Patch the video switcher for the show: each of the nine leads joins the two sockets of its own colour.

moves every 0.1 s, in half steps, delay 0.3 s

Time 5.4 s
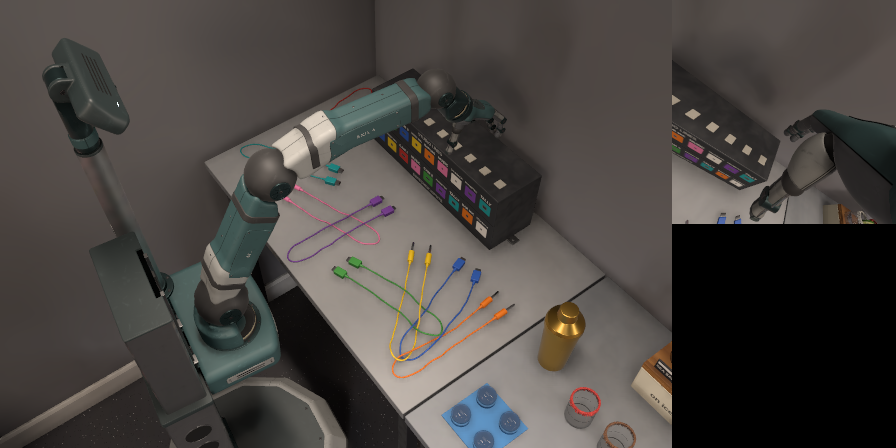C552 R555786529500600499589500545096t515488623i521606624m504606625e452747474

hold
R500498500
R500490500e500490500
R500480500e500478500
R500470500e500468500
R500462500e500462500
R500454500e500458500
R500446500e502458500
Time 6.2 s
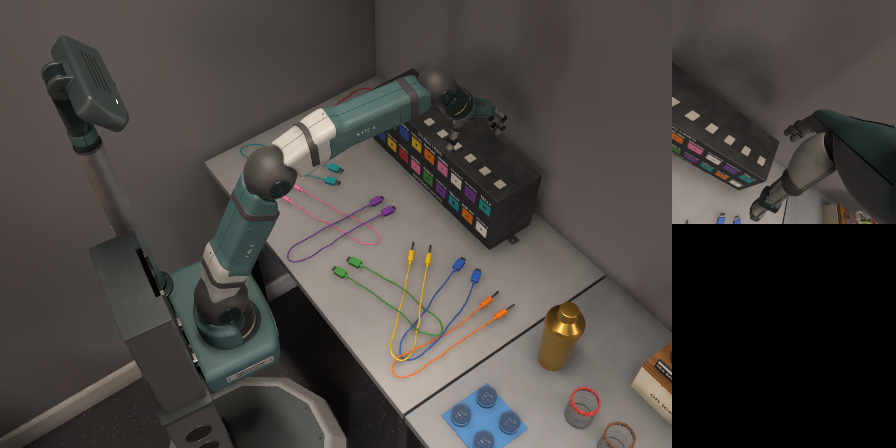C552 R555783529500600499589500545096t515488623i521606624m504606625e452744474

R500448500e502458500
R500456500e500458500
R500460500e500458500
R500458498e500458500
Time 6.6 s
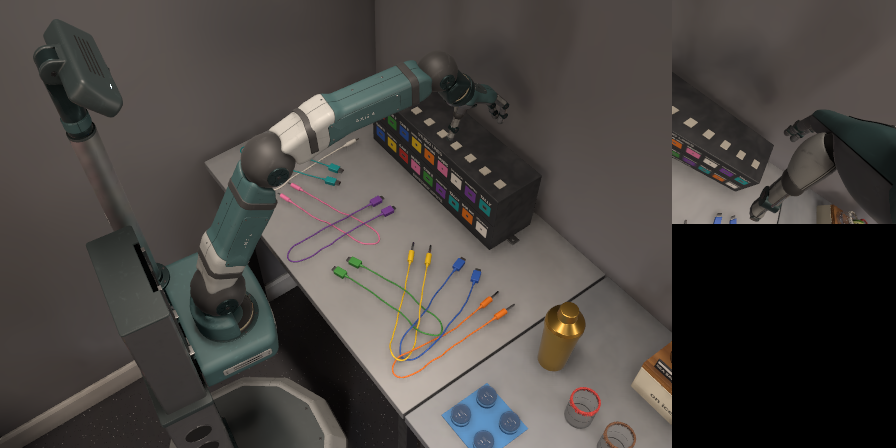C552 R555774529500600499589500545096t515488623i521606624m504606625e452737474

R500456498e500458500
R500460500e500458500
R500460500e500458500
R500460500e500458500
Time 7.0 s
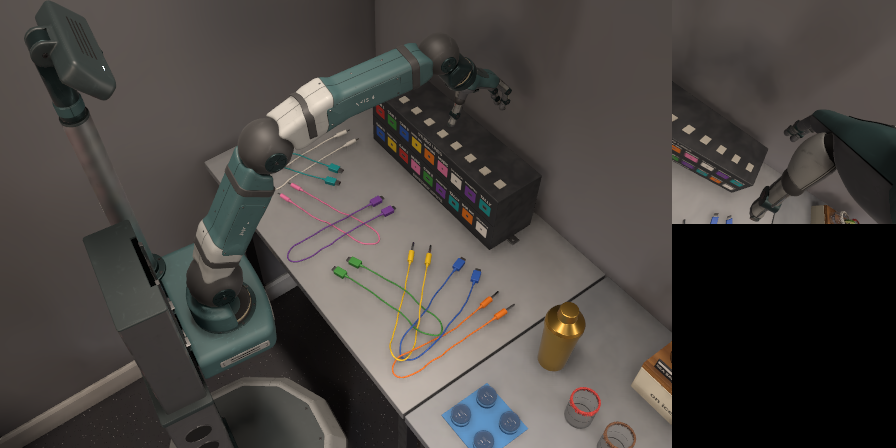C552 R555763529500600499589500545096t515488623i521606624m504606625e452725474

R500458500e500458500
R500460500e500458500
R500458500e500458500
R500458500e500458500
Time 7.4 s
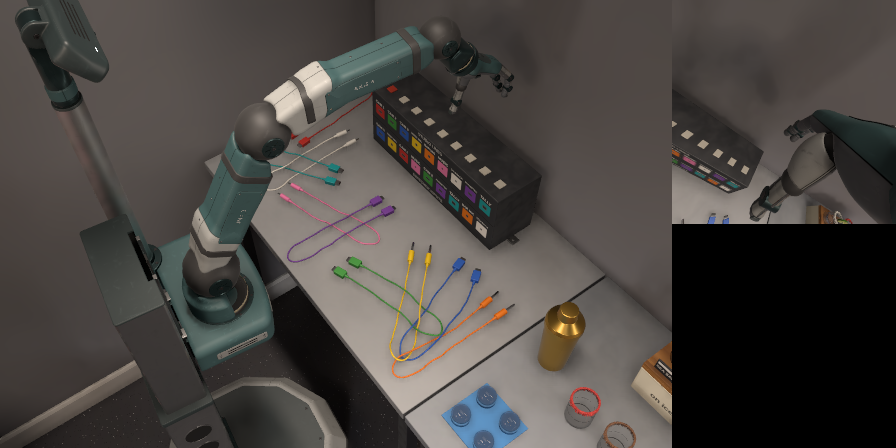C552 R555756529500600499589500545096t515488623i521606624m504606625e452719474

R500458500e500458500
R500460500e500458500
R500458500e500458500
R500458500e500458500
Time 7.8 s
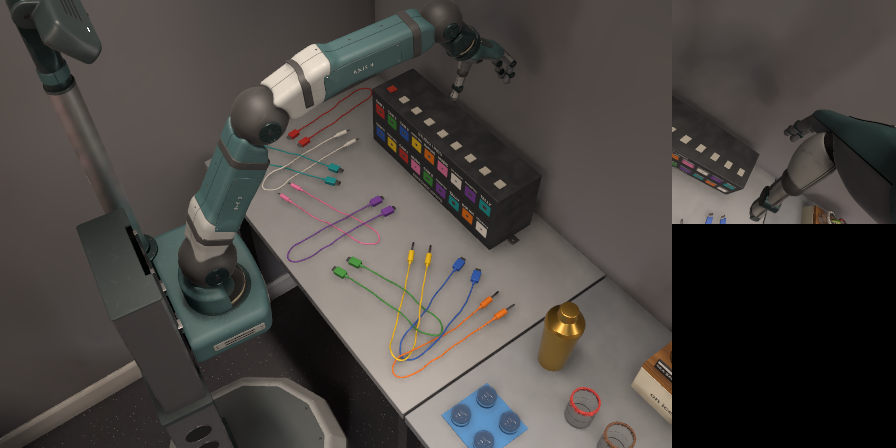C552 R555745529500600499589500545096t515488623i521606624m504606625e452707474

R500458500e500458500
R500458500e500458500
R500458500e500458500
R500464500e498458500
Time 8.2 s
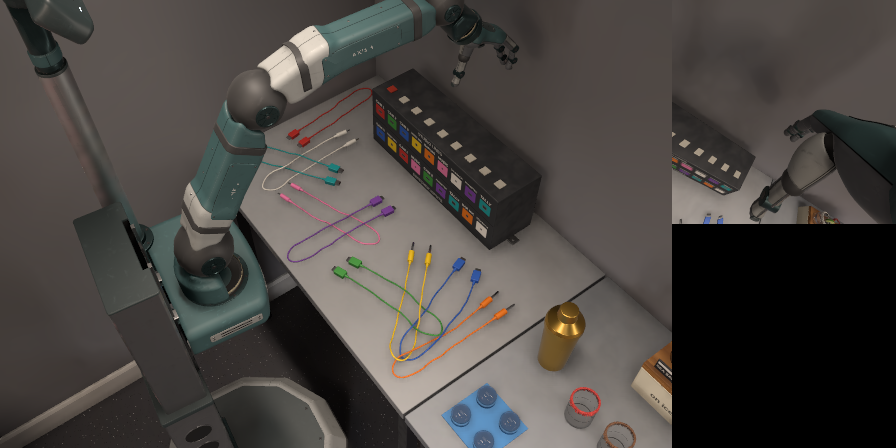C552 R555736529500600499589500545096t515488623i521606624m504606625e452698474

R500474500e498460498
R500484498e498474500
hold
hold
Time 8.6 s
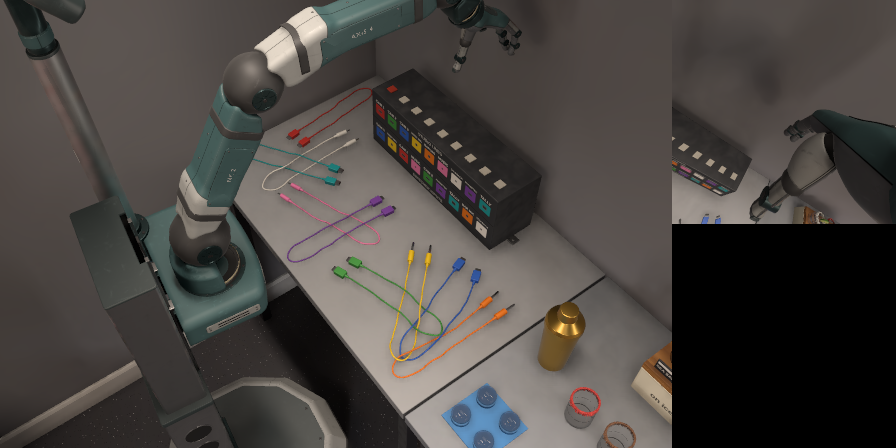C552 R555728529500600499589500545096t515488623i521606624m504606625e452689474

hold
hold
hold
Ri499500500m500491500
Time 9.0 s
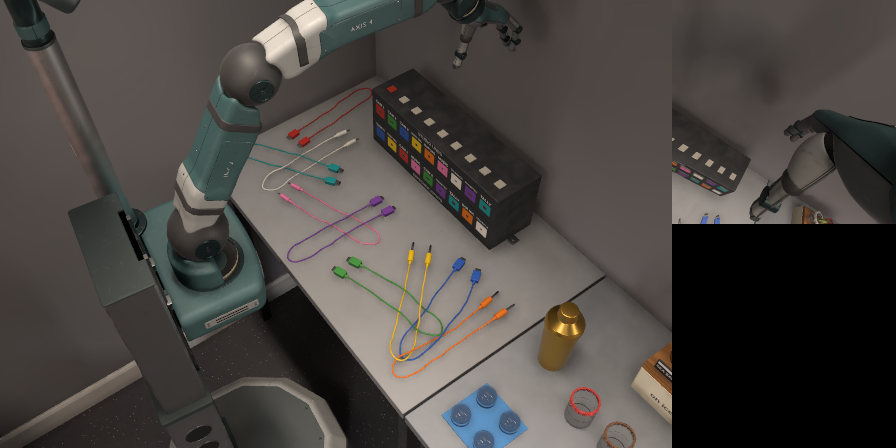C552 R555727529500600499589500545096t515488623i521606624m504606625e452688474

Ri497500500m500470494
Ri495500500m501447474
Ri495500500m502448453
Rm502469456
Rm501490474
hold
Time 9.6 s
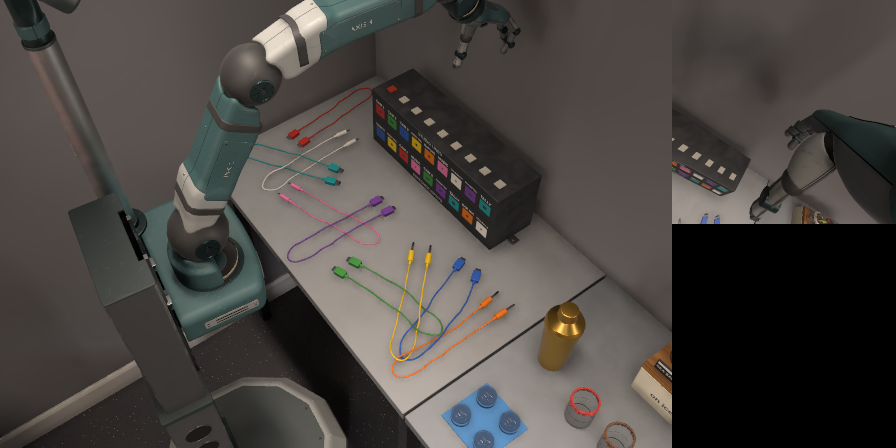C552 R555727529500600499589500545087t515488623i518605624m504575618e452688474

Rm500499498
hold
R497508496t500508502i500486502m500500499
R489530478498498498500t500512502i500483502
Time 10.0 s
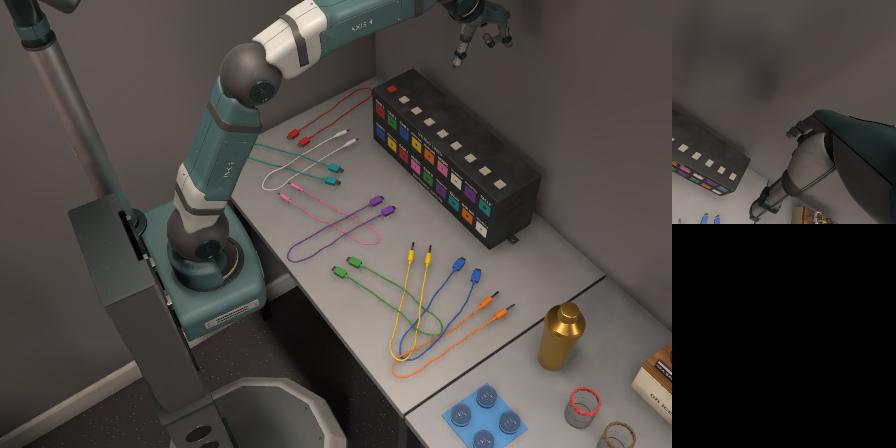C552 R555727529500600499589500545072t515488623i515605624m506544575e452688474

R479556459495496493500t500512501i500485501
R469578442493494491500t500511500i500489500
R464594433491494491500t500509500i500489500
R463602429491494493500t500510500i500489500
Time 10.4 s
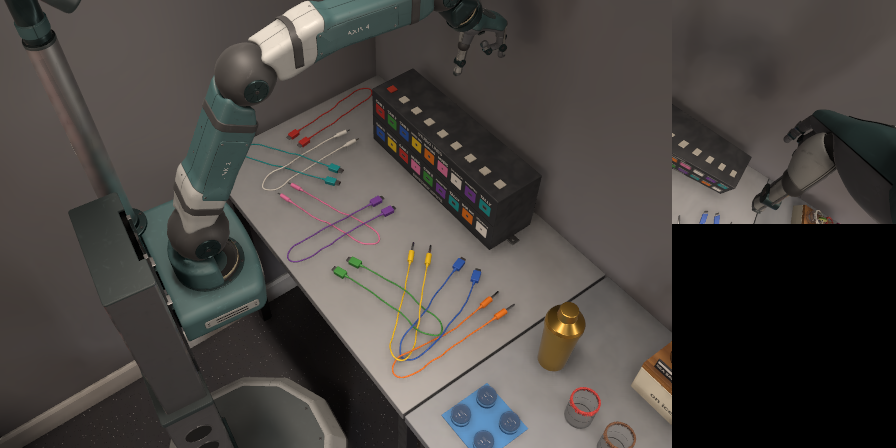C552 R553734524502600498588499547053t515498625i515590626m506544574e448686471

R463604427491496493500t500510500i500489500
R465602427491496493500t500509500i500488500
R463602427489496493500t500509500i500487500
R463604425489496493500t500509500i500491500
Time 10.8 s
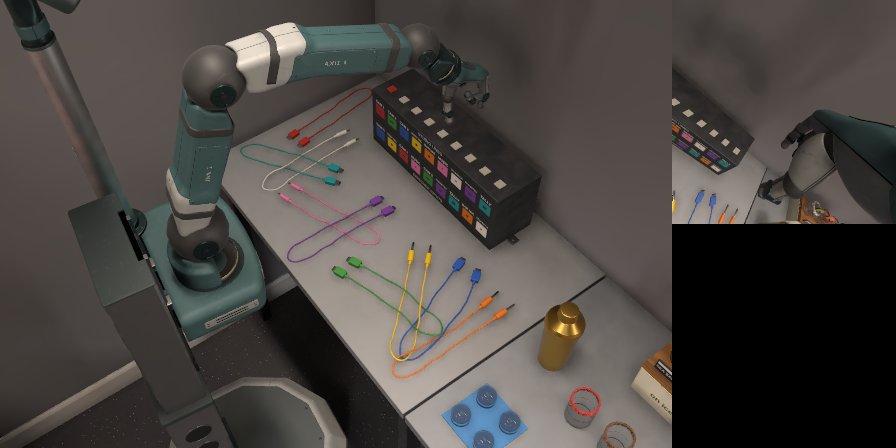C552 R545755509509599492586496550035t515510625i515577626m506544574e438681464

R465602427489496491500t500510500i500493500
R465602427489498493500t500511500
R463602425489500493500t500506499i500497499
R465604425487500492500t501514496i502485495m500500498
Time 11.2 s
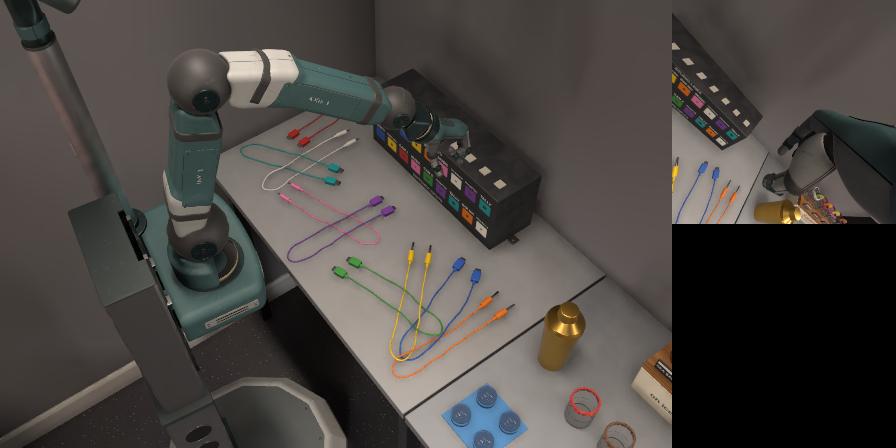C552 R537777494516597485585494553018t515520625i515565626m506544574e435681461

R465602427487500492500t500504499i500498499m501500500
R465602427487500494500t501513496i502489496m500500499
R465602425487502494500t502521492i503482491m500500497
R465602425487504494500t503527488i505475487
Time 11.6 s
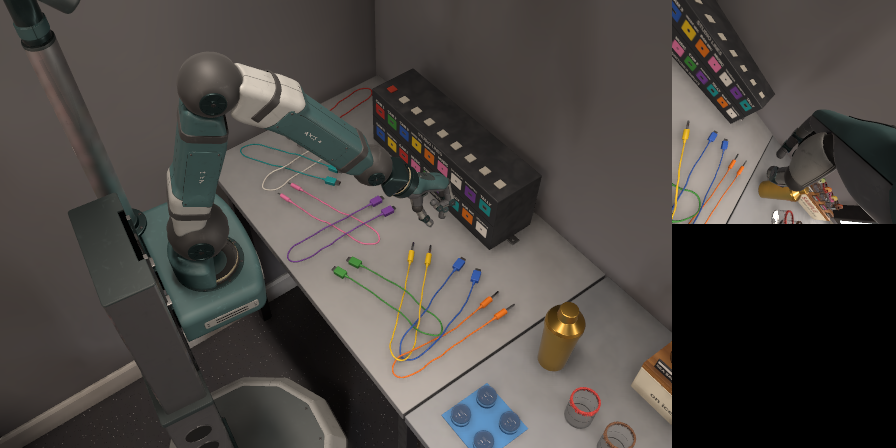C552 R530799478522595476584494554001t516533623i517554623m506544573e441682461

R465602427487504494500t499491503i497512504m500499500
R463604427487504494500i497514505m500500503
R465604425485506494500i498513504
R465602425485506494500i499507502
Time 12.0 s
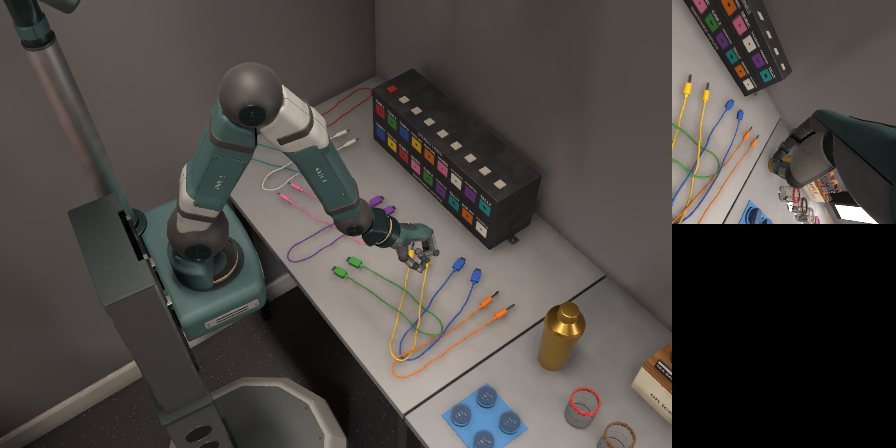C552 R522821463526591467585495553000t515540621i518550622m506544571e459690459

R465602427484506496500i499502500m500500501
R465602427484508496500
R467596431486508496500
R473576444488508496500t500501500
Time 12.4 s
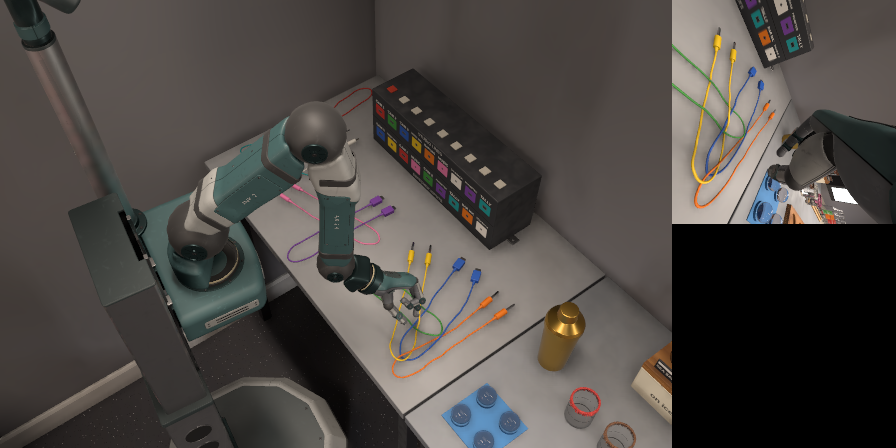C552 R515844447527586457587498550008t515531624i516563626m506544574e482709452

R481552461492506499500
R488526480496502499500
R497506494498500500500
hold
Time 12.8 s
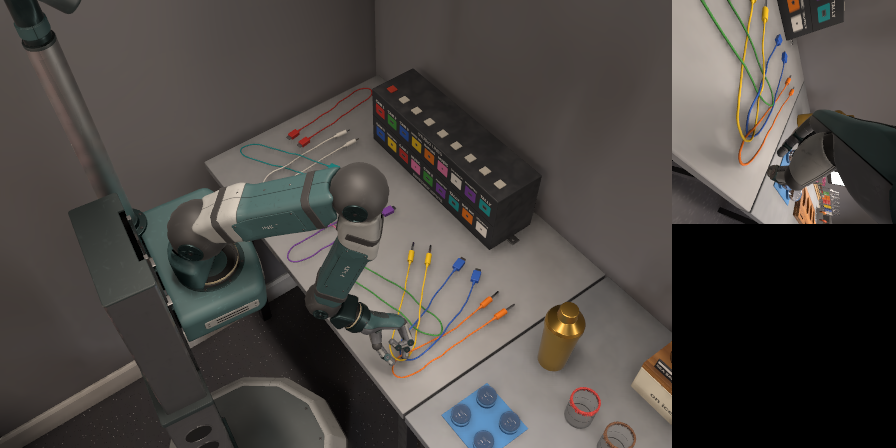C552 R509860435526582448589500545007t515531624i516563625m506544574e494730442

hold
R500510500506506503500
R500524500513510506500
R500534500513512506500
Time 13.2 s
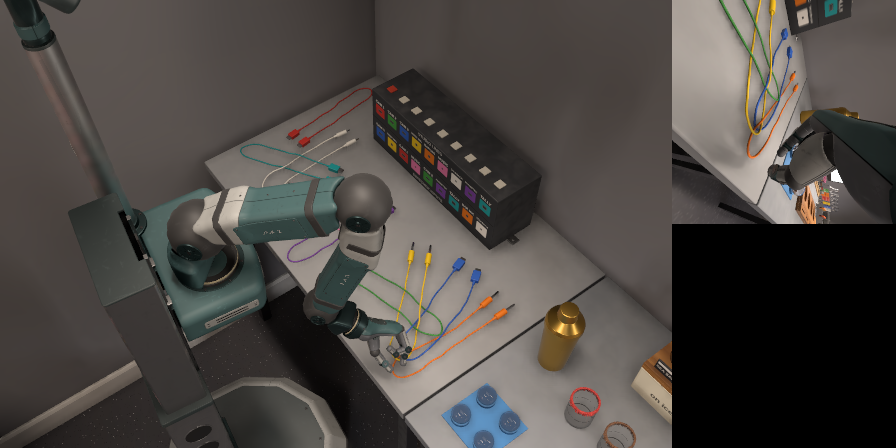C552 R508861434527581448589500545007t515531624i516563625m506544574e494731441

R498536500511510506500
R498530502
R500522502t500503500i500496500
hold
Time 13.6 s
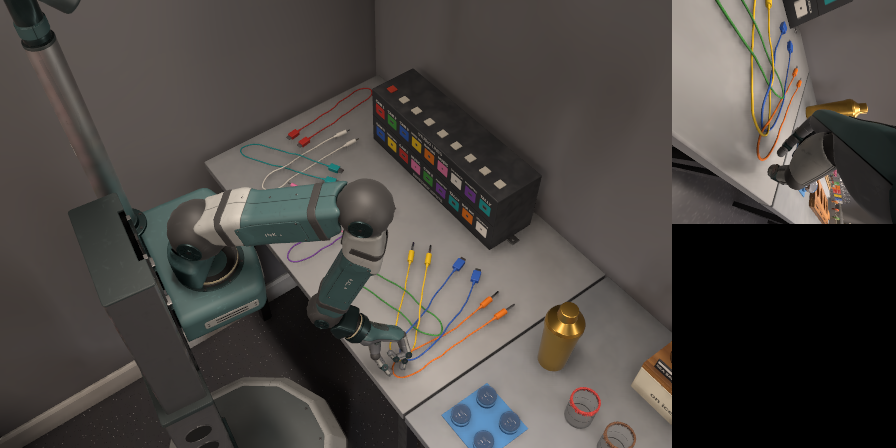C552 R508868434519586453592500538007t515531624i516563625m506544574e496735440

R500502500i500496500
Rt500503500i501496500
Ri501496500
R500500500t500503500i501495500
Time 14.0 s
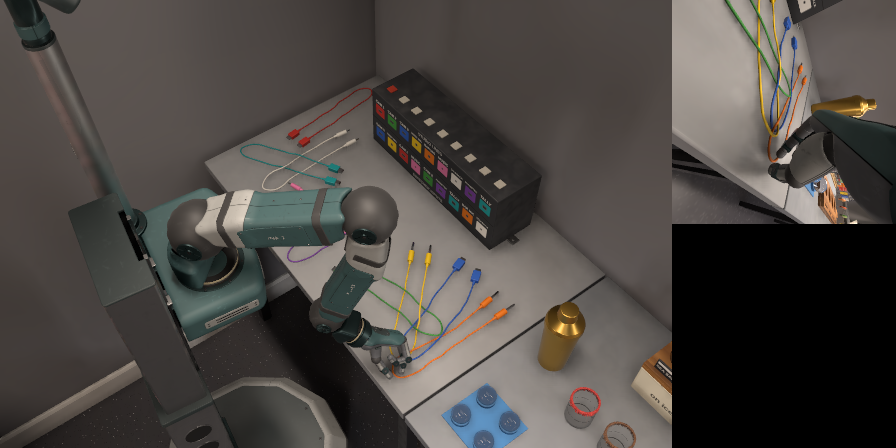C552 R508871434519587454593500538002t516534624i516559626m506544574e497738440

Rt499503501i500495500
Ri500495500
Rt499504500
Rt500506500
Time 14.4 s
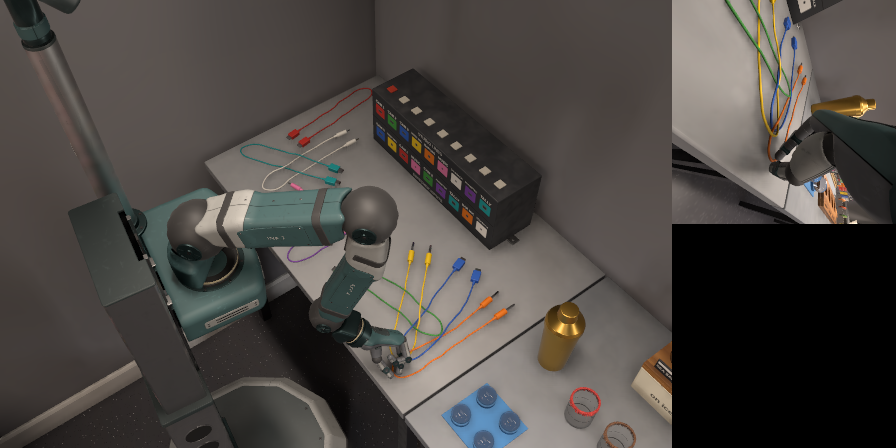C552 R508871434519587454593500538000t516537624i517554626m506544574e497738440

R500496500t501505499i501495499m500500499
R500478500t501506498m500500497
R502452500500498502500
R505416505497492508500m500500497
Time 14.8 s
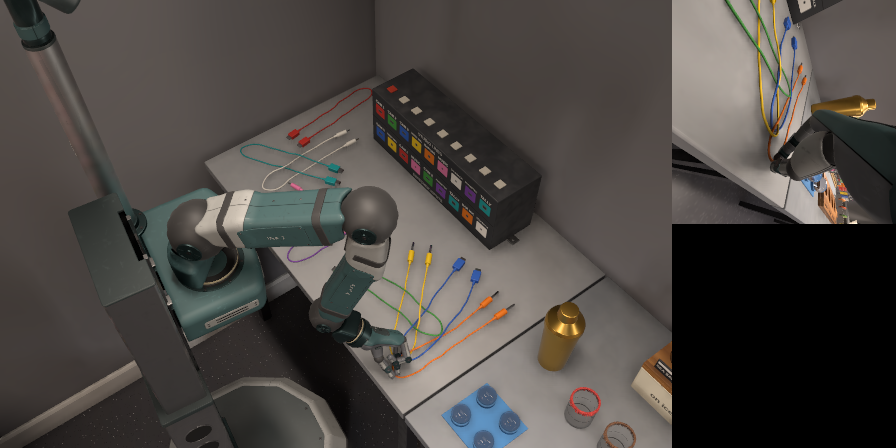C552 R508871434519587454593500538000t515539625i517551626m506544574e497738440

R509396507494488513500m500500497
R505426505494490511500
Rm500500498
R502498498t500504499
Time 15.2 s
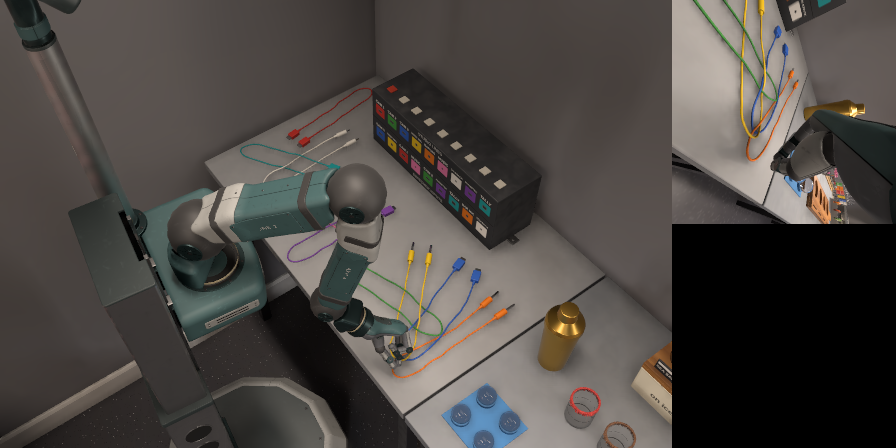C552 R509857435517586453591504541000t515540624i517551626m506544571e492726441

hold
hold
Ri501496499
R500512500500500498500t500503498i500498499
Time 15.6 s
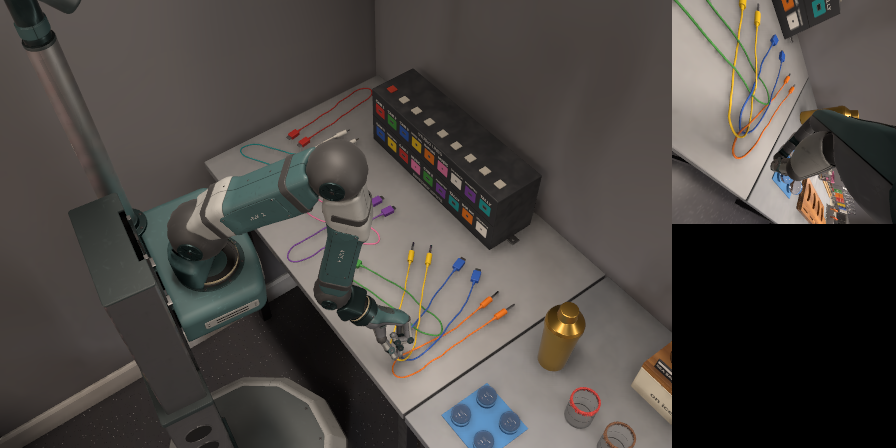C552 R509851435515586452590508544000t515540624i517551626m506544569e485713444

R498530498497500494500t500497499i499504500m500500502
R496546498495498489500t500492500i498511501m500500505
R496556498494498487500t500492500i498514501m500500505
R496560498493498489500i499512500m500500504
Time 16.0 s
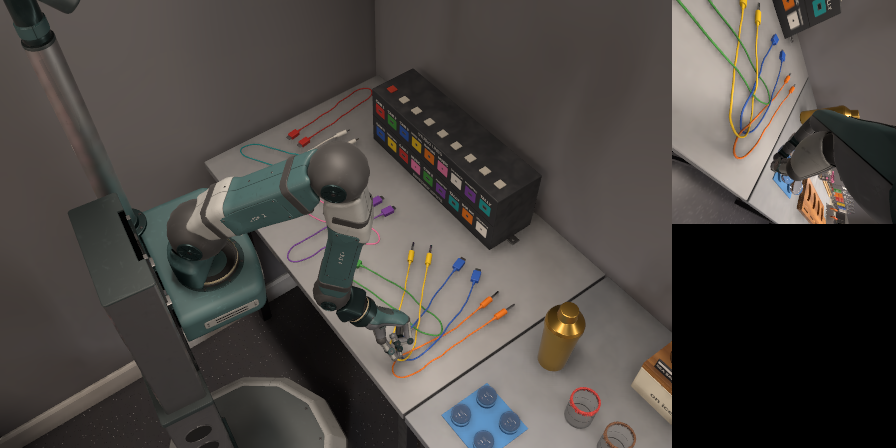C552 R509854435517586451590507544000t515538624i517550625m506544569e487717443

R494562497495498491500
R496552499497498494500
R498534500
R500518502
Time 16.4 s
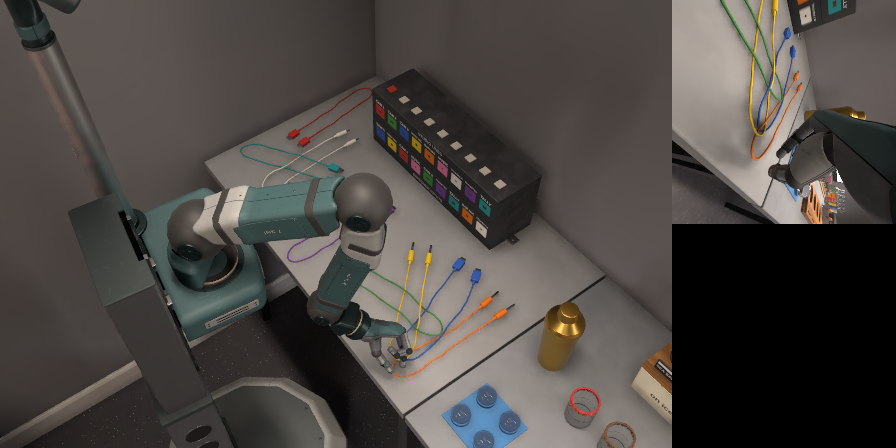C552 R508866434525582448589501545007t514531624i516562626m506544574e496736441

R500508500500500498500
R500502500
hold
Rt500505500i500496500
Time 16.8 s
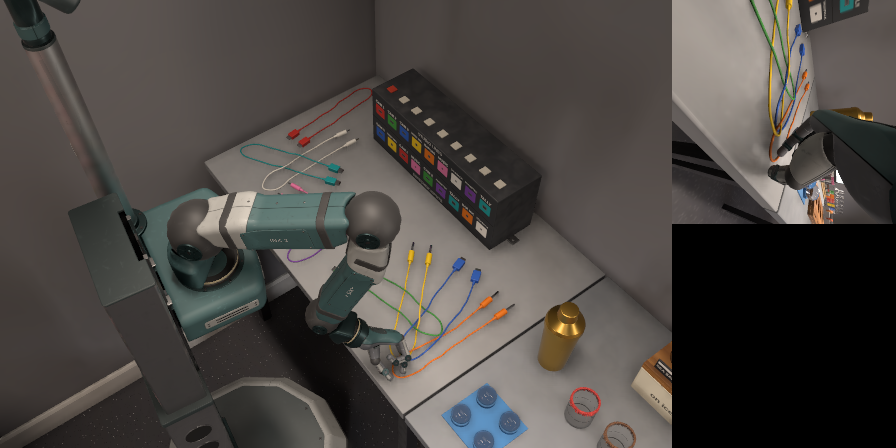C552 R508871434527581448589500545008t515531624i516563626m506544575e498743440

hold
Ri500495500
Rt500504500i500495500
Rt500504500i500495500
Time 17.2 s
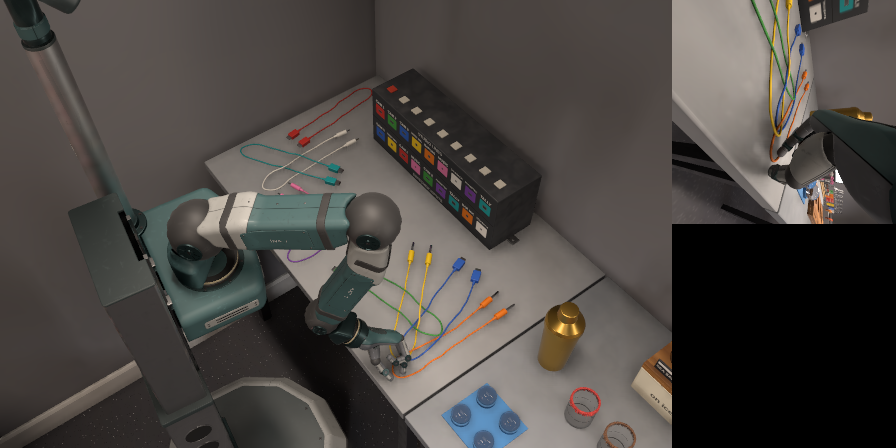C552 R508871434527581448589500545003t515534624i516561626m506544574e498743440

Ri500495500
Rt500504500i501495500
Rt500504500
Rt500504500i500496499
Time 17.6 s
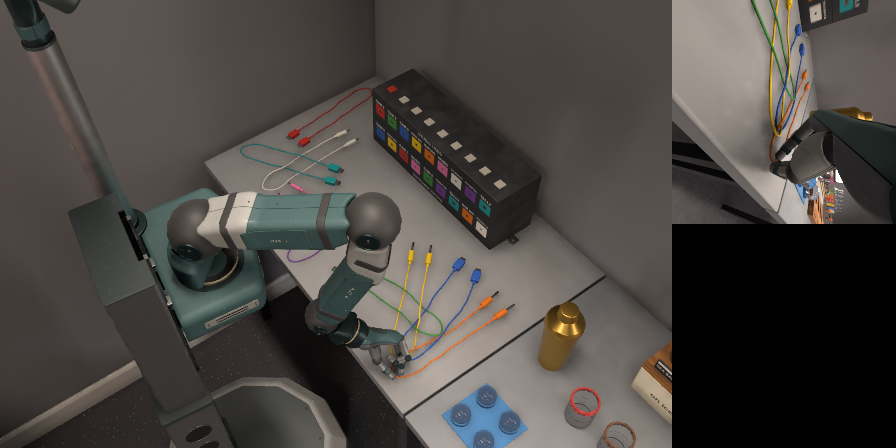C552 R508871434527581448589500545000t515538624i516555626m506544574e498743440

Ri501495498
Rt501506498i502490497m500500498
Rt501509496i502489496m500500497
Rm500500497
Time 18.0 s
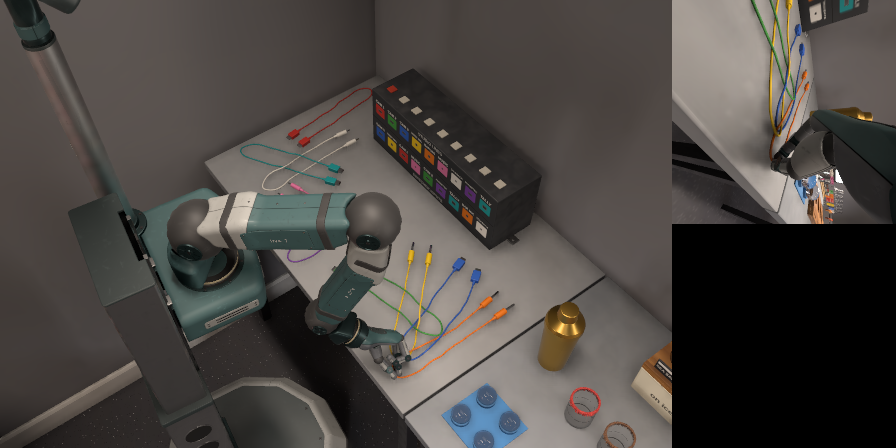C552 R508871434527581448589500545000t515541625i517552626m506544575e498743440

Rt501508497i501492497
Rt501502499i499502500m500500501
Rt501495500i498514502m500500502
Rt501493500i498517502m500500503
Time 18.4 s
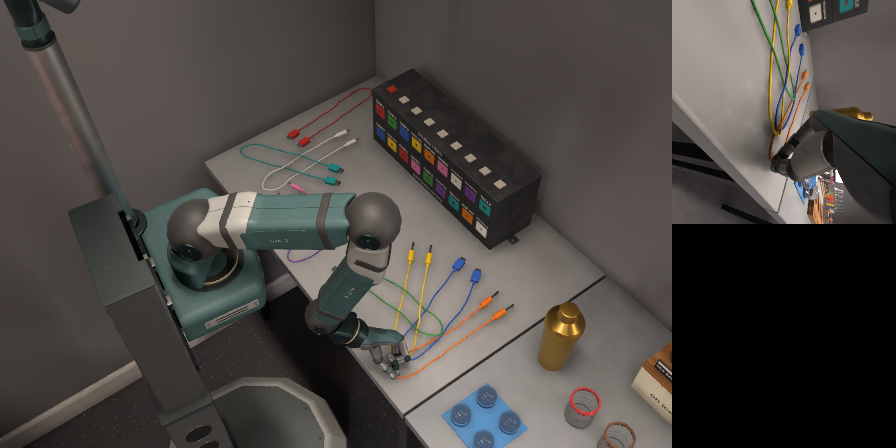C552 R508871434527581448589500545000t514539625i517548624m506544571e498743440

Ri498515501
Ri499506499
hold
hold
